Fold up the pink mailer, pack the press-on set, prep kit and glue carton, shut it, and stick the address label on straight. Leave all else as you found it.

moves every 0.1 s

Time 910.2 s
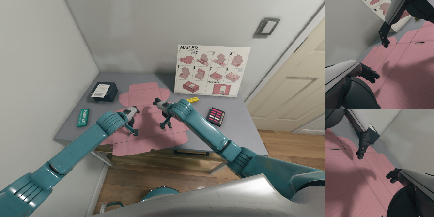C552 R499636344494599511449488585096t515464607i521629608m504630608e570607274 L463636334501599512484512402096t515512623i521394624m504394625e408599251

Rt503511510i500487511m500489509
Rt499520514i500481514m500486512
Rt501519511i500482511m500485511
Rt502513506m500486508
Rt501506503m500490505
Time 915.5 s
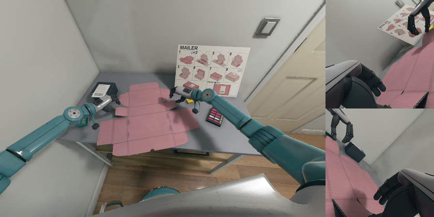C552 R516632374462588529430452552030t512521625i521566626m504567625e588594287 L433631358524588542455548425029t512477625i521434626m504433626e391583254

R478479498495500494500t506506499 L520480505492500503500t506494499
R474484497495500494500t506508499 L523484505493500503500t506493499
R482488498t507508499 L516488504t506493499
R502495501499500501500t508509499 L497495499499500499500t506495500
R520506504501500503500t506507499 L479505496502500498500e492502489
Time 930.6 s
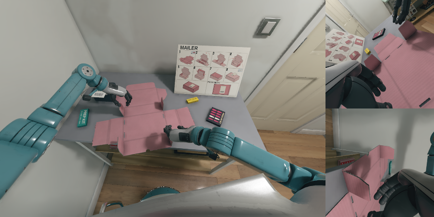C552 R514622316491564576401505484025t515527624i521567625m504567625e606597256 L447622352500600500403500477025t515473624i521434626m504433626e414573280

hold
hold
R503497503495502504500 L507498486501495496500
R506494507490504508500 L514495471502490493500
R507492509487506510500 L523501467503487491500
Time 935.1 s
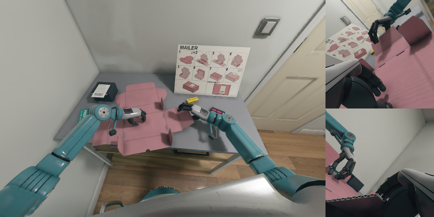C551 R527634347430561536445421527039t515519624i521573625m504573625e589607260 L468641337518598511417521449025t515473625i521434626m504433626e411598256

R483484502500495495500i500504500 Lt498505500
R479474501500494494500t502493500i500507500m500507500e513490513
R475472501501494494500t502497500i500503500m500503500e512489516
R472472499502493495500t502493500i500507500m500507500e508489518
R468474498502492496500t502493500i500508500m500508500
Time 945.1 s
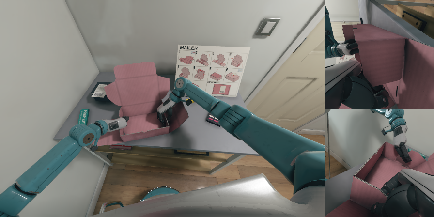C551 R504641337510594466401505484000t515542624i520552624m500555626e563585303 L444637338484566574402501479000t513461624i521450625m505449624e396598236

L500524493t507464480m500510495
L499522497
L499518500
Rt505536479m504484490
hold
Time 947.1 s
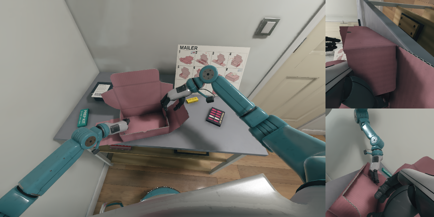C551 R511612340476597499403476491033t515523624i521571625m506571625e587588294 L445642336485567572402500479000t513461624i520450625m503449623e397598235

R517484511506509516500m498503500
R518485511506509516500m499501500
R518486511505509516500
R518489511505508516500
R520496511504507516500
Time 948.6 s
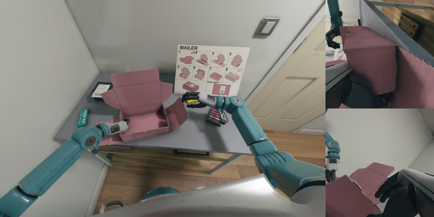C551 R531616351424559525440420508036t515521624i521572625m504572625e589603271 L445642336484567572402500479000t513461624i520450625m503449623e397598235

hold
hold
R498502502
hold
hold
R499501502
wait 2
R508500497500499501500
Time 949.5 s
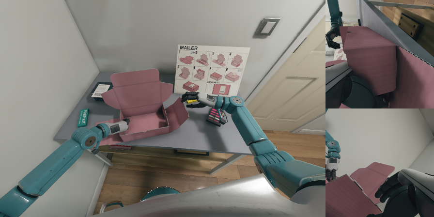C551 R530617351424560525440420508036t515521624i521572625m504572625e589603271 L445642336484567572402500479000t513461624i520450625m503449623e397598235

R517501494500499502500
R518509496
R511518501
R497527502500500501500
R483531500
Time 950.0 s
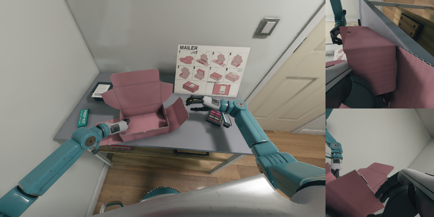C551 R536623349422557525442419507036t515521624i521572625m504572625e589603270 L445642336484567572402500479000t513461624i520450625m503449623e397598235

R474523499500499501500
R470509499500498500500
R467496498500497500500
R466489498500496500500e493501503
R465488499499495498500
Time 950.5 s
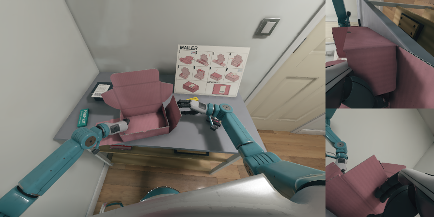C551 R520626347420557521443418505036t515521624i521572625m504572625e582606272 L445642336484567572402500479000t513461624i520450625m503449623e397598235

R465491500499494495500i501501501
R464497501500493493500
R465502504500492490500
R472508507501492486500
R479511509503492484500
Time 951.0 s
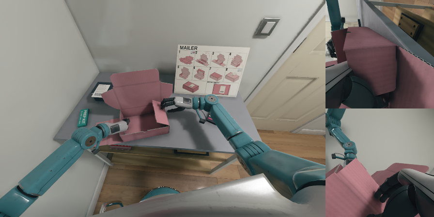C551 R504625348428568512431428496035t515521624i521571626m504572625e576603280 L445642336484567572402500479000t513461624i520450625m503449623e397598235

R486511507503495484500i500502500
R492508503502499485500i500501500
R496507501501500486500
R496506501501500486500
R496506501501500486500
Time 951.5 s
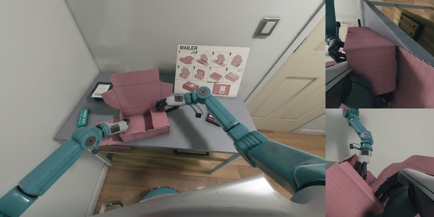C551 R500629349448584512415449490037t515521624i521573626m504573625e576599286 L445642336484567572402500479000t513461624i520450625m503449623e397598235

R496506501501500486500t500503500i500499500
R497507501501500488500t501505499i500496499m500499499
R498506501501500490500t501507499i500495499m500498499
R498506501500500491500i500495499m500497500
R498506501500500491500m500498500
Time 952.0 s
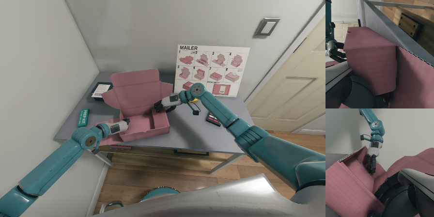C551 R500631349466593514406467489031t515525624i521571625m504571625e577596290 L445642336484567572402500479000t513461624i520450625m503449623e397598235

R498506501501500492500
R498506501501500492500i500497500m500499500
R498507501500500492500
R498507501500500491500
R499507501502500492500
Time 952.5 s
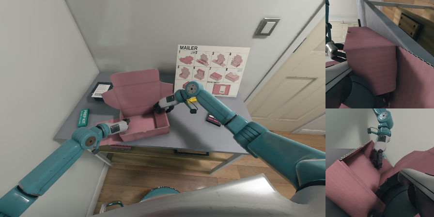C551 R500633349479596516403480489028t515526624i521569625m504570625e576594292 L445642336484567572402500479000t513461624i520450625m503449623e397598235

R499506501503500493500t500503500m500499500
R500506500504500494500
R500506500504500494500
R500507501504501493500
R500506501503501493500t501504499i500496499m500497499
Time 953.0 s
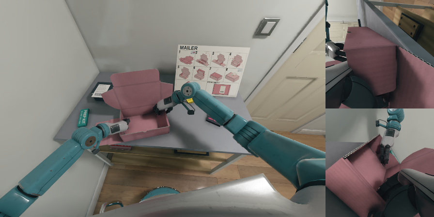C551 R500635349492597523401495489026t515528624i521569625m504569625e576594293 L445642336485567572402500479000t513461624i520450625m503449623e397598235

R500506501504500493500i500495499
R501506501504500494500t501504499
Rt501505499m500498500
Rt500505499i499497500
R500503501t500506499i499496500m500498500
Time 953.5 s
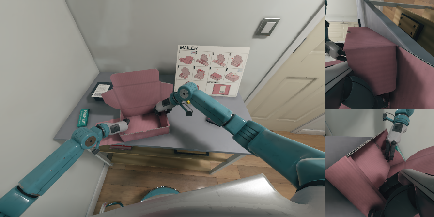C551 R501636349500596528401503489020t515531623i521565624m504566624e575594293 L445642336485567572402500479000t513461624i520450625m503449623e397598235

Rt501507499i500495499m500497500
Rt501508498i500494498m500496499
R501505501502499502500t501510497i500493498m500496499
R504508500508498507500t501511497i500492498m500496499
R506511499512497510500t501512497m500496499
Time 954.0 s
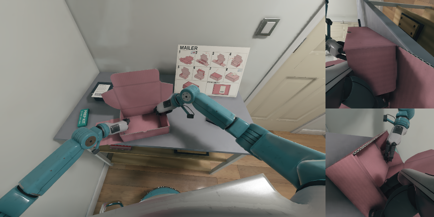C551 R501636349492593536401497488018t514532623i521565624m504565624e578595291 L445642336484567572402500479000t513461624i521450625m503449623e397598235

R507514499514497510500t502513497i500491498m500495499
R507517500515498507500t502513496m500494498
R506519499516500504500t503513496i499490497m500495498
R505522499516502502500 L498513501
R504525499514502501500
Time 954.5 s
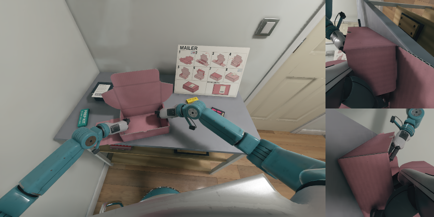C551 R501638349481577561402488484018t512533623i520567625m504566624e585601279 L445642336484567573402500479000t513461624i521450625m503449623e397598236

R504526500510501499500
R505528500506501498500
R505526501503501498500
R506523501
hold
hold
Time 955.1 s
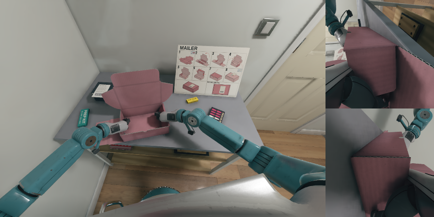C551 R501640349480569569402488484021t511532623i520569625m503567624e586603274 L445642336484567572402500479000t513461624i521450625m503449623e397598236

R506524501
R506525501
R506526501
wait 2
R505518502497500496500t507523491i501479494m501490497
R505510502496500496500t508529488i500476492m501488496
R504503502496500497500t508530487i500475492
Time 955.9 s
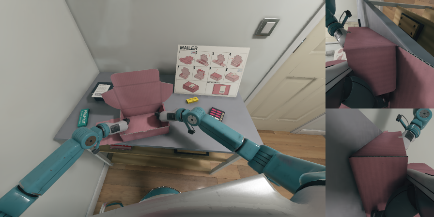C551 R501640349481572567402489484019t511533623i520568625m504566624e586603275 L445642336485567572402501479000t513461624i521450625m503449623e397598235

R503497501496500497500i500475492
R502497501t507530486i500475491m501488496
Rt506531485i500477491
R501500501t505532485i500479492m500489497
Rt505530485
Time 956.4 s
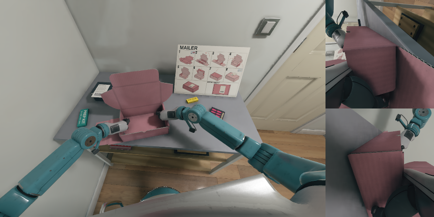C551 R502639349483574565402491485004t514539621i521556623m504559622e586602276 L445642336485567572402500479000t513461624i521450625m503449623e397598235

Rt505530485m500492498
R499500500500499501500t505531484i499483493m501491497
hold
R499501501
hold
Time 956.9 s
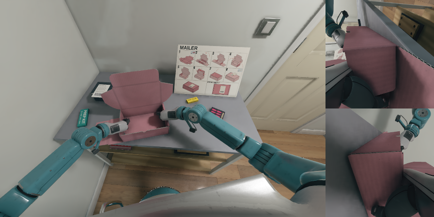C551 R502639349483574565402491484003t513539622i519556624m505558624e586602276 L445642336485567572402501479000t513461624i521450625m503449623e397598235

R500500501
hold
Rt504528486i501484493m500492496
Rt503522490i501489495m500494497
Rt502520491i500490496
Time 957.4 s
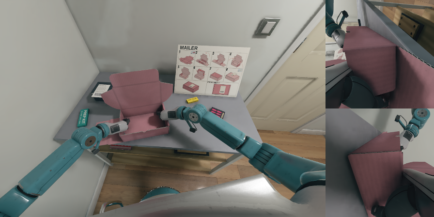C551 R502639349483574565402490484004t513539622i521557624m505559624e587602276 L445642336485567572402501479000t513461624i521450625m503449623e397598235

Rt503524489i499487495m500493497
Rt502523489i500488495
Rt502521491i500489496m500494498
hold
R500501500t502524489i499487495m500492497
Rt503527486i499485493m500491496
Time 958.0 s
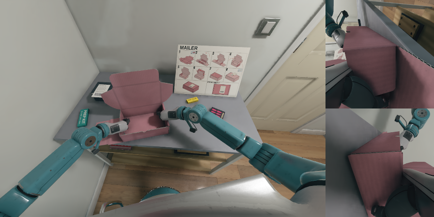C551 R503639348482574565402490484004t513539622i521557624m505559624e587602276 L445642336485567572402501479000t513461624i521450625m503449623e397598235

Rt502524488i499487494m500492496
Rt503527486i499485493m500491496
Rt504530484i499482492m500490495
R499503501t503525487i500485493m500492496
R499507501501500500500t502522490i502487495m500493497
R499510501503500501500t502516494i502492497m501495498
R499513500504500501500t500510496i500496499m501497499
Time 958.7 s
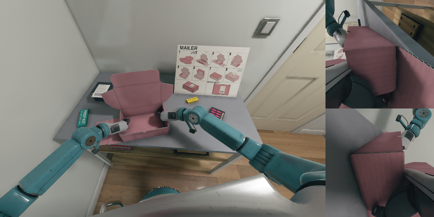C551 R502640349482573566402489485004t512539622i521557624m504559624e586602275 L445642336484567572402500479000t513461624i521450625m503449623e397598235

R500517500503500500500t500512495i500495498
R500521500502500499500t505514495i500492497
R500522500t505516494i500491496m500496498
hold
Rt505515495i499492497
R500521499503499498500
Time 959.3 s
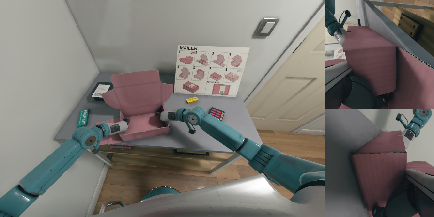C551 R502641349482573566402489486004t512538622i521556624m505559624e586603275 L445642336484567572402500479000t513461624i521450625m503449623e397598236

hold
hold
R500521500503499499500 L498510501t505472487i498519490m502508496
L498508501t502490497i500507497m501503499
R499520499 L499506501t500501500i499500500m499500500
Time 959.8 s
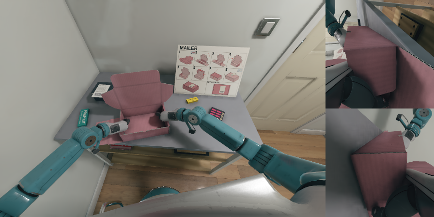C551 R502641349482573566402489485004t512538622i521556624m505558623e586602275 L445642336484568572402500479000t513462624i521450625m504449623e397598236

L500504501t500501500i499499500m499499500
L500502501t500501500i500498500m499498500
R499519499 L501498501500500499500t500501500i500497500m500497500
L500491501494500497500t501504499i500491500m500494500
L500484501487499494500t502511500i500486500m500488501
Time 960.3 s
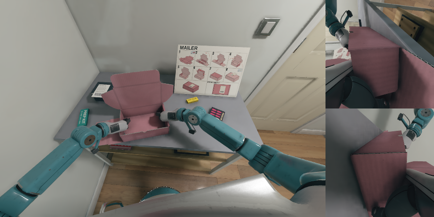C551 R502641349482573566402489485004t512538622i520556624m505558623e586603275 L445640335485571569402501478006t513466624i521445625m503445624e396597236

L499481502483497493500t502509500m501489501
R499519499 L499480502482497493500t501505500m501493501
L499479502482497493500m501497501
L499478501482497492500t501499500
L501476499483496491500
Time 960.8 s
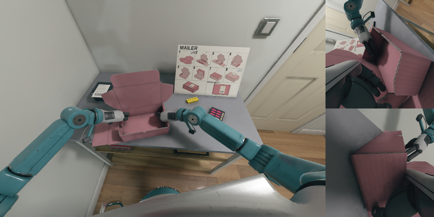C551 R502641349482573566402489485004t512538622i520556623m505558623e586603275 L445630334493590543404506472025t515474624i521434625m504434625e394592246

L501473497485496489500
L496473495487494488500
L489476493488493487500
L477483489492491486500
L466491485496489486500
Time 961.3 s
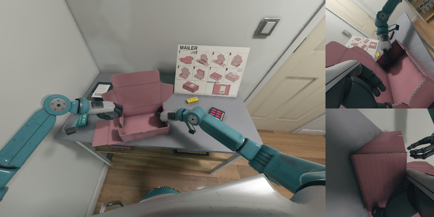C551 R502641349482573566402489485004t512538622i520556623m505558623e586603275 L441617329510597523411519459024t515473624i521434625m504434625e389587246

L458496483498487486500
L457498484499487486500e485498459
L459501488501487486500
L462506492503486488500
L466510497505485490500
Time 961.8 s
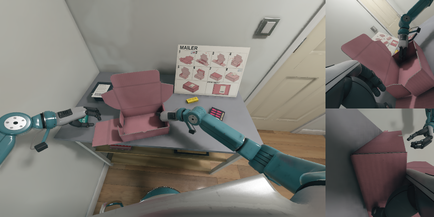C551 R502641349482573566402489485004t512538623i520556623m505558623e586603275 L421615321528592528431540440024t515473624i521434625m504434625e382586225

L469513501507485491500
L471515504508485492500
L473517505508485493500
L479525505507487494500
L486534504506490495500
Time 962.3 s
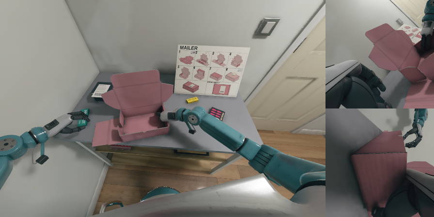C551 R502641349482573566402489485004t512538623i520556623m505558623e586603275 L407623322531582548455557432024t515473624i521434625m504434625e389594215

L495538504503494498500
L502537504
L503524503
L501510502500500500500
hold
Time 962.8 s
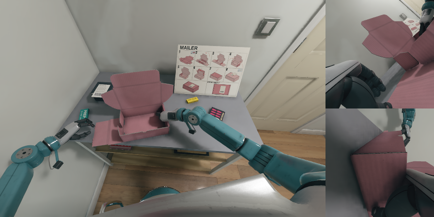C551 R502641349482573566402489485004t512538622i520556623m505558623e586603275 L406636323530580553460561431024t515473624i521434625m504434625e398601216

hold
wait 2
L499502502
L499503503
hold
hold
